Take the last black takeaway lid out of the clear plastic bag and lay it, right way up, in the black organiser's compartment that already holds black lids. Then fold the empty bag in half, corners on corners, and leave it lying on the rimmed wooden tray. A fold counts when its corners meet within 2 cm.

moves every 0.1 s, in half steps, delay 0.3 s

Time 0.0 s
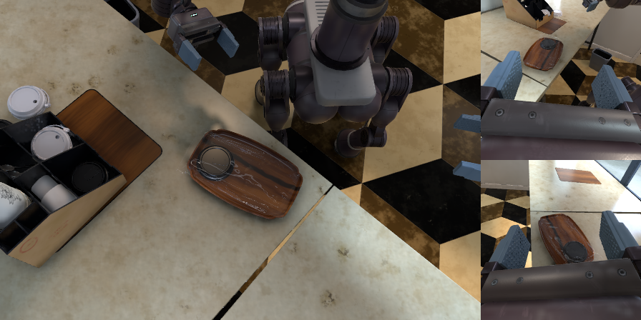C567 R498692389560507421426466441094e481688512 L614682337403507524524507597094e687724395

hold
R500506500e507510499 L500508500e507504499
R500520497503500500500e520532495 L500524497503500500500e517516495
R500536497e536554492 L502542496e526534490
R500546494503500500500e544564489 L502556496503500500500e530548489
R500554497e549568488 L500562500503500500500e530552489
R500548500e544558489 L500550500e526550487
R500540500500500500500e539548489 L500540500e522548483
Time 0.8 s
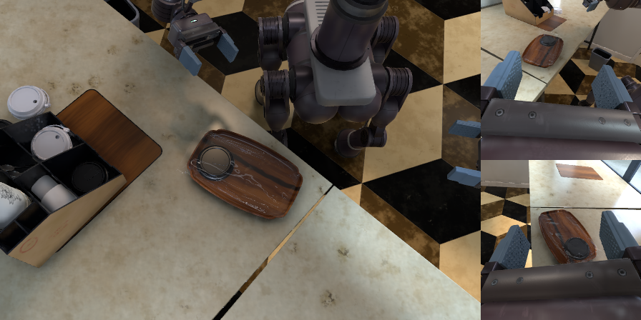C567 R498699388560508421426468440094e487698510 L614691337403507524524505597094e692730394

R500540500e537546488 L500540500e522548483
R500540500e537546488 L499540501e522548483
R500538500e535544487 L500536503e522546480
R500538500e536546486 L500536503e522544480
R500538500e538550485 L501536501e525542480
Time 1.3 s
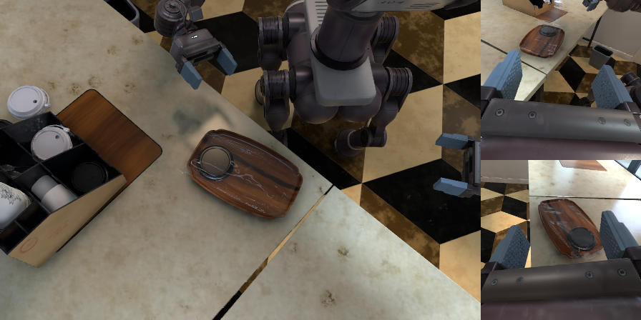C567 R498712388560509421426468440094e498711507 L614704336403507523524505597094e699744390

R500536500497500500500e538554482 L501532501499502501500e528538477
R500530500e535552482 L500522503e528532472
R500516500496500498500e529546484 L500510503497500500500e525520471
Re517532489 L500496503e519502482
R501498501497500500500 L500494503497500500500e509494495
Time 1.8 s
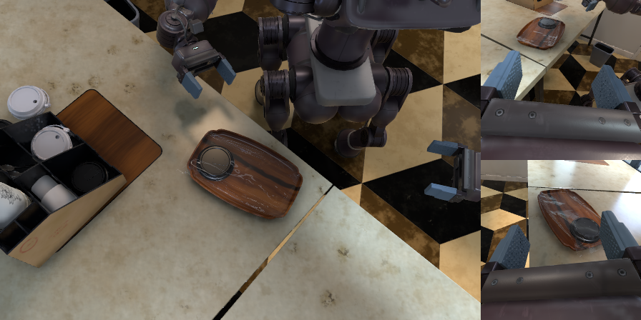C567 R498721389560508421426467441094e506722504 L614712337403507524524506597094e704753385

Le501496501
hold
hold
R487500477497490511460 L467506500488500492460
R475498452490482522460 L432512500472500485460
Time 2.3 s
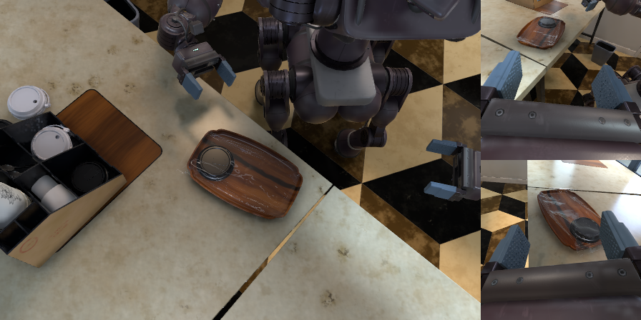C567 R499722389560506420426466441094e511729502 L614712337403507523524508597094e708754381

R467500440487480528460 L417516498467500479460
R470498443487480528500 L424514499467500479500
R471496445489480526460 L426512499466500480460
R469500442489480526460 L424514496467500479460
R471498445487480528471 L427514497467500479460
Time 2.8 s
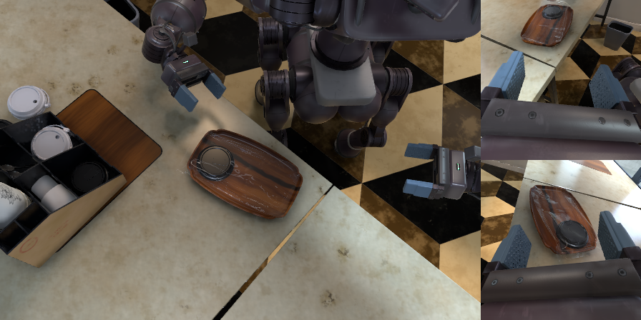C567 R493721379568511428440451436083e497732493 L600714337405523521526523594080e704751373

R473500449487480528500 L428514498466500480460
R472504455489480526500 L428514498466500480470
R476508462489480526500 L429512497468498480500
R481510474487480528500 L422512495468498480500
R485510484487480528500 L415514496467500479500
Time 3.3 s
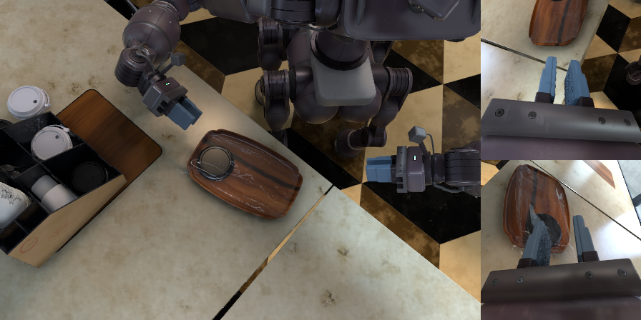C567 R485721365577522440468432434032e478734473 L580718336412546510533545583008e692743358

R489510491489480526500 L412516496467500479500
R493512495489480526500 L417516495466500480500
R493512498489480526500 L418514496466500480500
R493512498486480526500 L418512496467500479500e416456473
R493514501486480526500 L420514495468500480500e418454478
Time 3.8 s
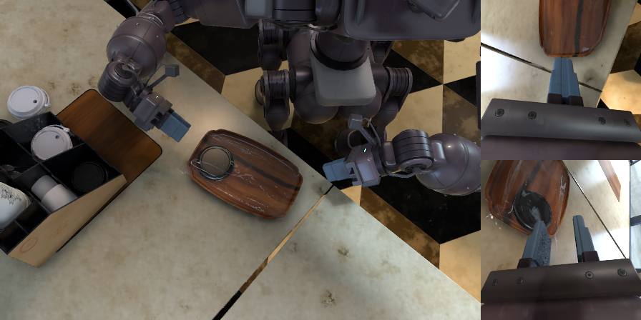C567 R481723359580535452499421439032e469732461 L558721335422563493543561567000e673735346

R494514503489480526500 L421514493467500481500e419456485
R496514504489480526500 L422514495466500480500e414456492
R495516507487480528500 L428512495468500480500e419458498
R495516510487480528500 L456506497481500488500
R495516510489478526500 L485502498
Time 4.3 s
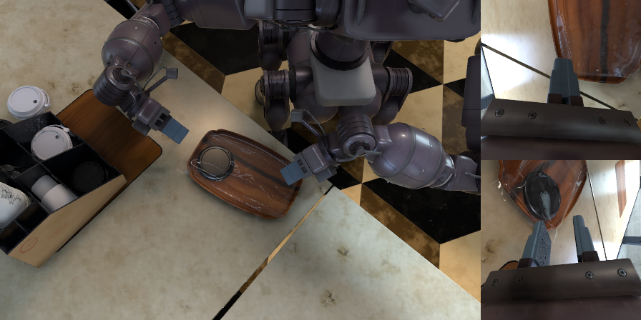C567 R479727359578550462529417452032e466730457 L536725334435571472556569546000e650724339

R495516507489480526500
R495516507489482526500 L500502500
R497508506494488517500
L503500500
hold
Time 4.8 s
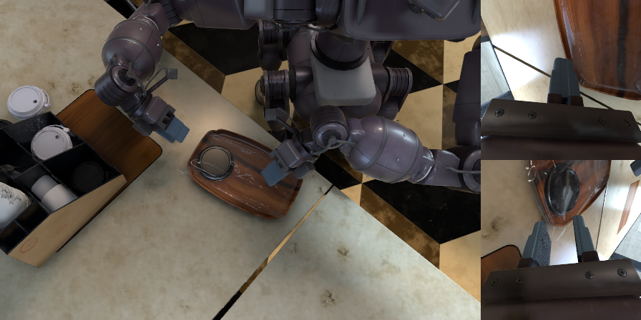C567 R478731361570564469557424469032e464729456 L528726334441572464561569538000e638718339

R500502500
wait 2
R503520497 L489522491
R507540493 L478546479
R508548490 L474558475e488518511
R510544491499498501500 L477552478e488514511
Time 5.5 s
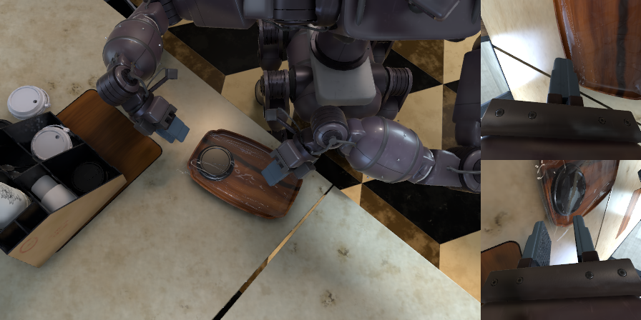C567 R478732362568567471562426473032e464728456 L528726333440572464561570538000e639718339

R515530492 L481546482e488516511
R519518491 L485544487e491518511
R522510488 L493540493e497516508
R520504490 L497530500e501514507
R512500495 L500516500e501508504
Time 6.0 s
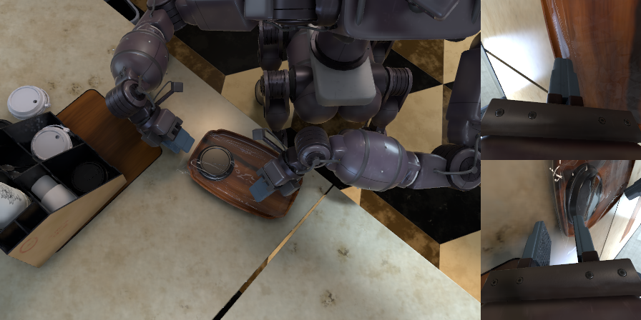C567 R481743360568567471562426473032e466733455 L522740328441572464561569538000e636723342

L500506500e501502501
R500500500
R500502500499500499468
hold
hold
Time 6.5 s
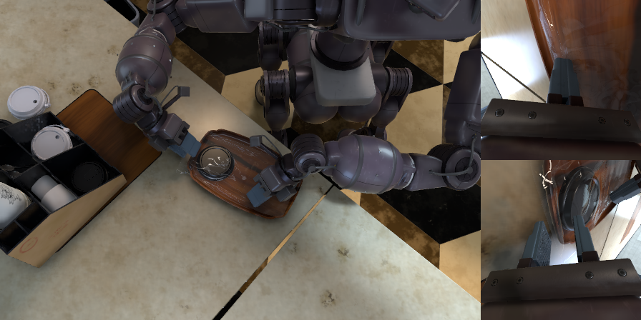C567 R484743358568568471562426473032e467734454 L521746328441572464561569538000e635725344

hold
hold
hold
hold
hold
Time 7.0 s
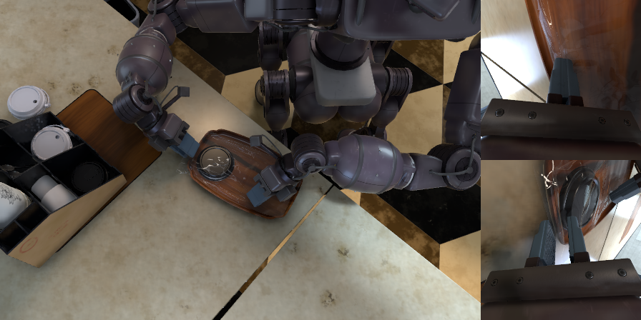C567 R484744358568567471562426474013e467734454 L521746327441572464561569538000e635725344

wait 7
R493496498
R489492497
R486490497
R486492497
hold
R496498498
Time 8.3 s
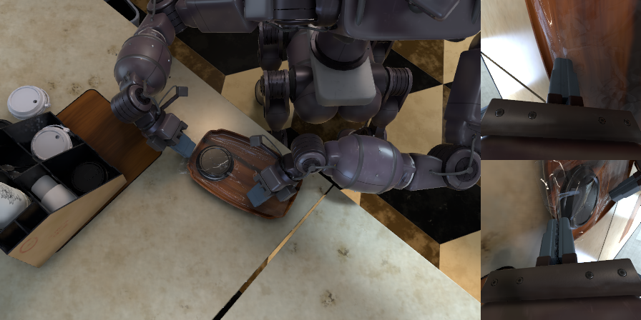C567 R483743357568567471562426474002e466734454 L521746327441572464561569538000e635725344

hold
hold
hold
hold
hold
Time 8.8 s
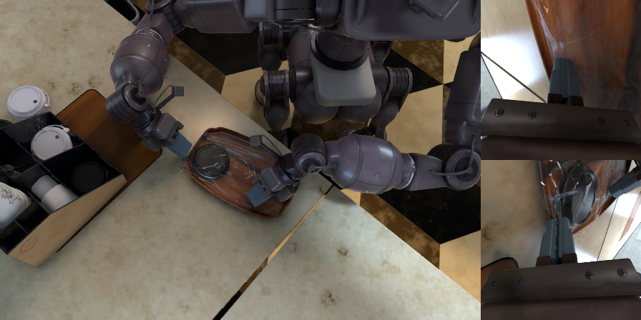C567 R481742357568567471562426474002e465733453 L521746327441572464561569538000e635725344

hold
hold
hold
L493502495
R500498500 L488504492
R500494500 L489508494
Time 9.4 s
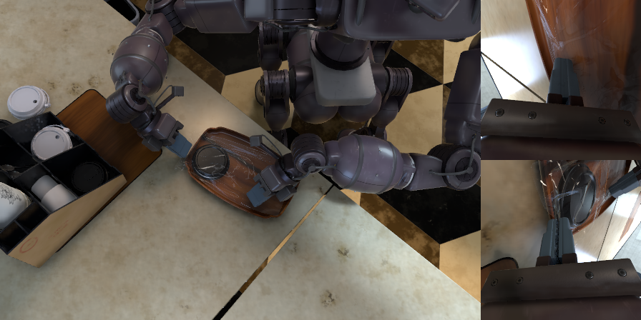C567 R481742357568567471562426474002e465733453 L521746327441572464561569538000e635725344

R503488500 L494512497
R503486500
R501486499
R500484500500500500500
R501484501
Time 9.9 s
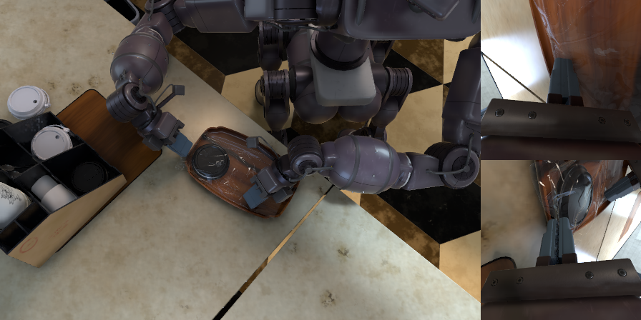C567 R482740357568567471562426474002e465732453 L519746327440572464561570538000e633725344

R500488500
L499516496
hold
hold
hold
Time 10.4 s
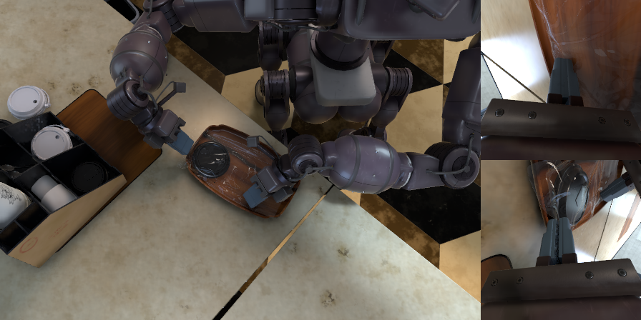C567 R483738357568567471562426473002e464731452 L519746327440571464560570538000e634725344

hold
hold
hold
hold
hold
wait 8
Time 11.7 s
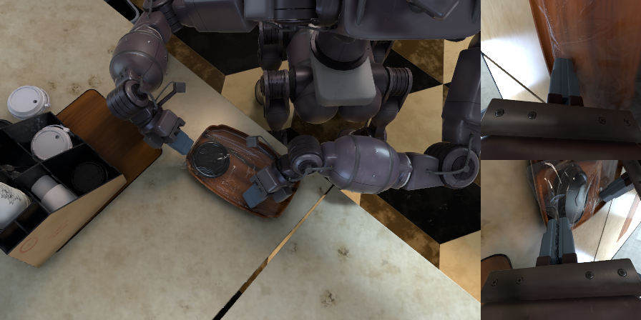C567 R482738357568567471562426473002e464731452 L519746327439571465560570538000e633725344

hold
hold
hold
hold
hold
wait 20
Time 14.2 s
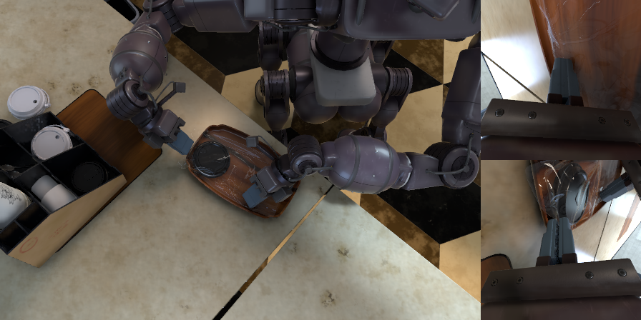C567 R482738357568567471562426473002e464731452 L519746327439571465560570538000e633725344

hold
hold
hold
hold
hold
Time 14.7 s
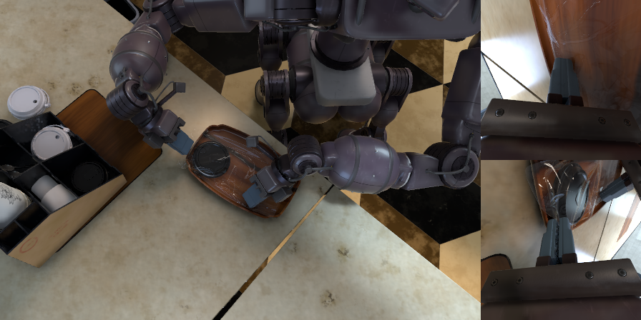C567 R482738357568567471562426473002e464731452 L519746327439571465560570538000e633725344

hold
hold
hold
hold
hold
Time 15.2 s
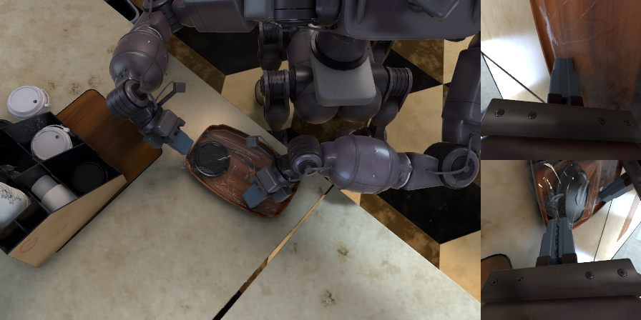C567 R482738357568567471562426473002e464731452 L519746327439571465560570538000e633725344

hold
hold
hold
hold
hold
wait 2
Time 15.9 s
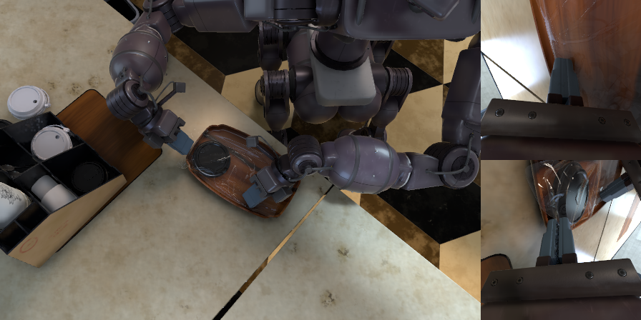C567 R482738357568567471562426473002e464731452 L519746327439571465560570538000e633725344

hold
hold
hold
hold
hold
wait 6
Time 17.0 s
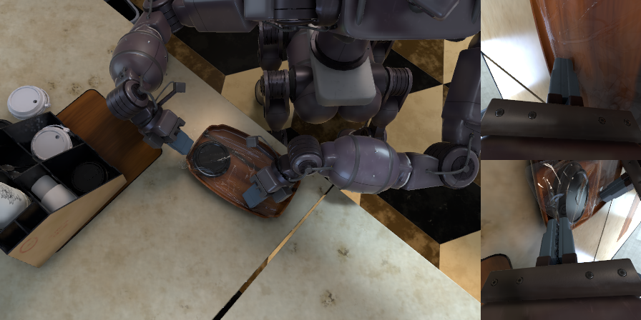C567 R482738357568567471562426473002e464731452 L519746327439571464560570538000e633725344

hold
hold
hold
hold
hold
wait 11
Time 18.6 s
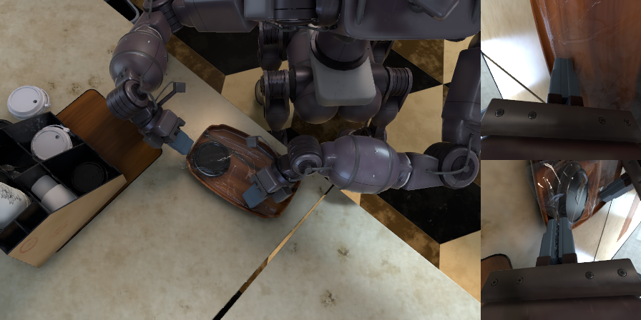C567 R482738357568567471562426473002e464731452 L519746327439571464560570538000e633725344

hold
hold
hold
hold
hold
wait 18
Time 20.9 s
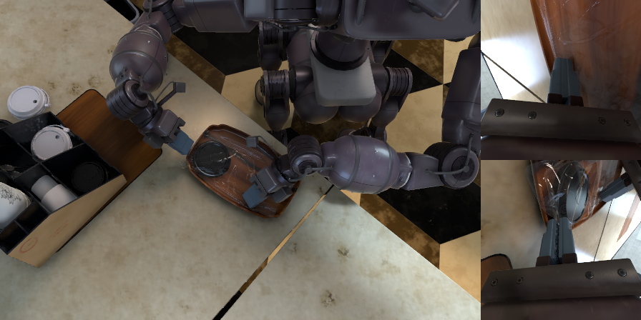C567 R482738357568567471562426473002e464731452 L519746327439571464560570538000e633725344

hold
R494492497 L503518497
R492486494
R490484492 L503520497
R489482491
R488482492
R488482492
R490486495
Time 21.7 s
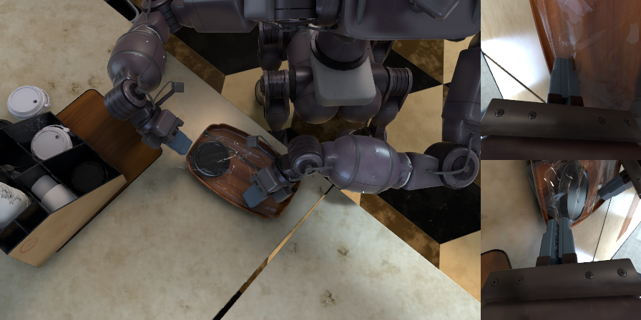C567 R482736356568567471562426473002e463730451 L519745327439571464560571538000e633725344

L503526497
hold
hold
hold
R496494498
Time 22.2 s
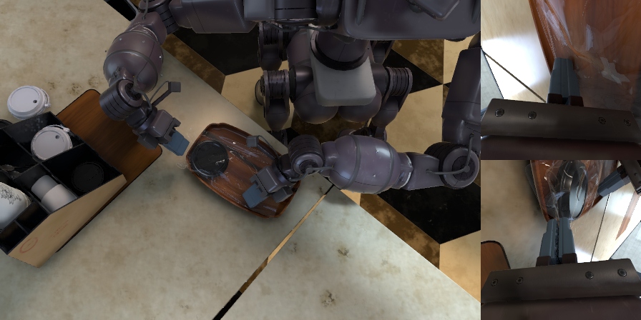C567 R480734355568567472562426473002e462729449 L518745327438570464559571538000e633725344

hold
hold
hold
hold
hold
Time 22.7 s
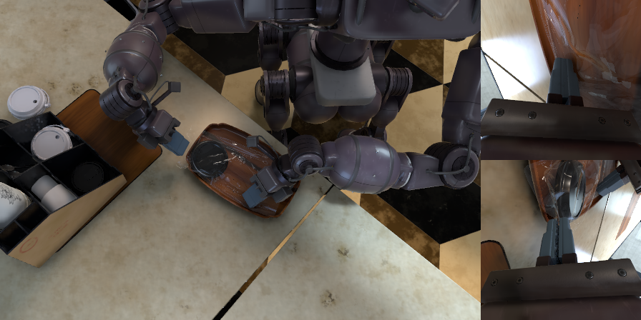C567 R480733354568567471562426473002e462729449 L518746327439571465559571538000e633726345

hold
hold
hold
hold
hold
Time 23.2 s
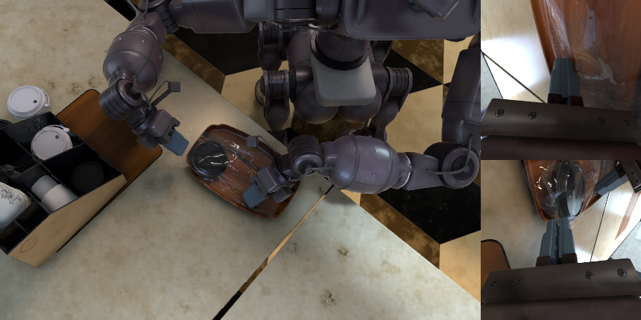C567 R480733354568567471562426474002e462729449 L519746327439571464560570538000e633726345

hold
hold
hold
hold
hold
